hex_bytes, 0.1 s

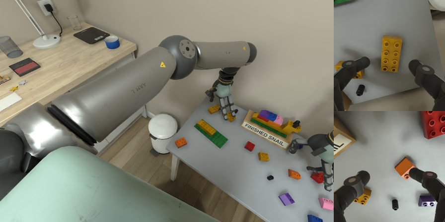R 522 555 185, 1 100 -3, 39 -3 -92, 54, tips 0 -36 145, 23 103 129, 0 35 147, -23 102 129. L 252 565 475, 1 100 -4, -43 4 90, 53, tips 0 36 145, 23 -101 131, 0 -34 147, -23 -101 131. Base. Camera 626, 0 80 61, 100 0 0

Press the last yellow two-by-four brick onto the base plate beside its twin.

8AF90D81F7F68047169338008008008008008008008008008008008007EC8008127FB7FB7EF931800800800800800800800800800800800800800800800
